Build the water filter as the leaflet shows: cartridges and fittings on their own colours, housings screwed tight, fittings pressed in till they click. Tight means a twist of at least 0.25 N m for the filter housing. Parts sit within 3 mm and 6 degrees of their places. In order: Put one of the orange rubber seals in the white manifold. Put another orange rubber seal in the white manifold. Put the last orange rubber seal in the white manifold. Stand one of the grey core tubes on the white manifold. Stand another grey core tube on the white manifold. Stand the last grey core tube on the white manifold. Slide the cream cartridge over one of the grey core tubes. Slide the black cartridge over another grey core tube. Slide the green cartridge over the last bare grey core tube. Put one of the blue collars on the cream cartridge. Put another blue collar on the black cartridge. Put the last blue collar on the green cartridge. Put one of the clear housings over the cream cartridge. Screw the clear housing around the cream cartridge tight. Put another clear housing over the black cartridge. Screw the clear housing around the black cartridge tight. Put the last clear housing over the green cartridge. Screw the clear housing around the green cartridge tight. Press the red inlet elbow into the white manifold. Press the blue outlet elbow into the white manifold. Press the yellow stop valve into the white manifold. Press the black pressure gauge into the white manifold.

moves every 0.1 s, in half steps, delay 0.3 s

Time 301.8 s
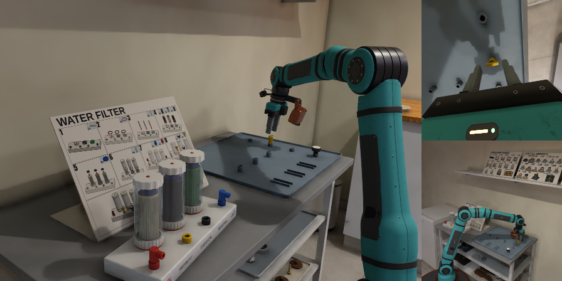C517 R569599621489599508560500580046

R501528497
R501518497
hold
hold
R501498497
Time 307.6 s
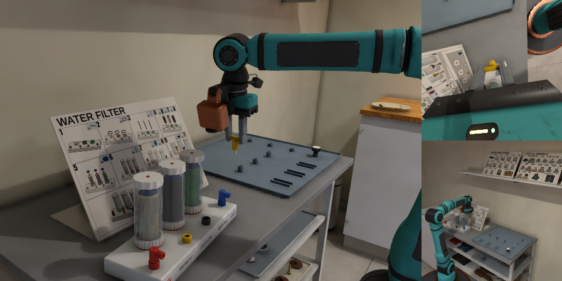C517 R519569480508599512586500448031

R454484387498392501500
R449486376498392501500
R447492366498396501500
R443504359498404501500
R444518356498414501500
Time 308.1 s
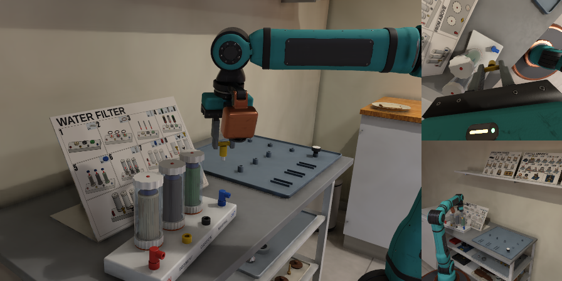C517 R509566456496599514595499531031

R449546365496430502500
R456574381496448502500
R469598419498470501500
R483606455498486501500
R494588483
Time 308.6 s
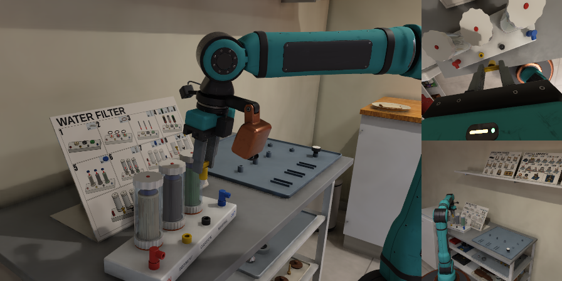C517 R498571425489599508554499584031

R500560496
R502528499
R503510501
hold
hold
